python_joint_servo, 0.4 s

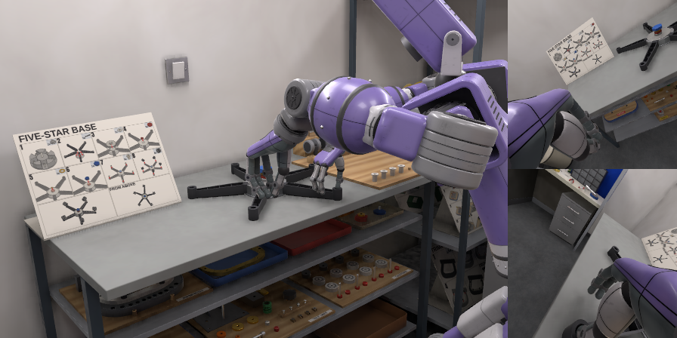R joints 111 72 -97 115 -84 42 155, 456 -205 46, 0 0 -100, 48 88 0, 51, tips 15 15 124, 24 81 125, 6 81 125, -10 40 66. L joints 92 107 -48 133 95 -61 19, 380 338 222, 0 0 -100, -97 24 0, 0, tips 14 -41 123, 22 -50 125, 4 -50 125, -13 -51 122. Torso joints 388. Base. Camera -77 1267 582, 45 -84 -29, -89 -46 -4
right.servo_j([1.935, 1.250, -1.695, 2.005, -1.468, 0.736, 2.711])
right.gripper.move(0.051)
right.move_thumb(0.015, 0.015, 0.124)
right.move_index(0.024, 0.081, 0.125)
right.move_middle(0.006, 0.081, 0.125)
right.move_ring(-0.010, 0.040, 0.066)
left.servo_j([1.612, 1.859, -0.840, 2.328, 1.655, -1.062, 0.333])
left.gripper.move(0.000)
left.move_thumb(0.014, -0.041, 0.123)
left.move_index(0.022, -0.050, 0.125)
left.move_middle(0.004, -0.050, 0.125)
left.move_ring(-0.013, -0.051, 0.122)
torso.move(0.388)
base.move(0.000, 0.000, 0.000)

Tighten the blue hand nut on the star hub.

right.servo_j([1.914, 1.314, -1.669, 1.950, -1.356, 0.766, 2.546])
right.gripper.move(0.056)
right.move_thumb(0.015, 0.010, 0.124)
right.move_index(0.024, 0.082, 0.125)
right.move_middle(0.006, 0.082, 0.125)
left.servo_j([1.612, 1.859, -0.839, 2.328, 1.655, -1.063, 0.334])
left.move_thumb(0.015, -0.044, 0.123)
left.move_index(0.021, -0.048, 0.125)
left.move_middle(0.004, -0.049, 0.124)
